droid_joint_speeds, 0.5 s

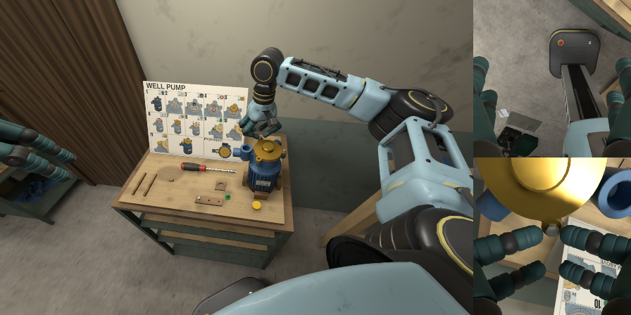R joints 91 58 -83 98 92 -98 -39, 489 -277 1009, 0 0 -100, 17 99 0, 12, tips 19 -14 109, 19 14 109, -19 14 109, -19 -14 109. L joints 152 49 -116 110 -46 100 -35, 362 196 1205, 0 0 -100, 0 -100 0, 112, tips 19 66 131, 19 -66 131, -19 -66 131, -19 66 131. Torso joints 695. Base. Head -24 49. Camera 125 -32 1392, 60 -27 -75, -41 -91 0

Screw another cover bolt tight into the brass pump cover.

[-0.02, -0.02, 0.03, 0.12, 0.01, -0.02, -1.95, 0.89, 0.000, 0.000, 0.000, 0.000, 0.000, 0.000, 0.000, 0.000, 0.000, 0.000, 0.000, 0.000, 0.00, 0.00, 0.00, -0.01, 0.00, 0.00, 0.00, 0.00, 0.000, 0.000, 0.000, 0.000, 0.000, 0.000, 0.000, 0.000, 0.000, 0.000, 0.000, 0.000, -0.002, 0.000, 0.000, 0.000, 0.00, 0.00]
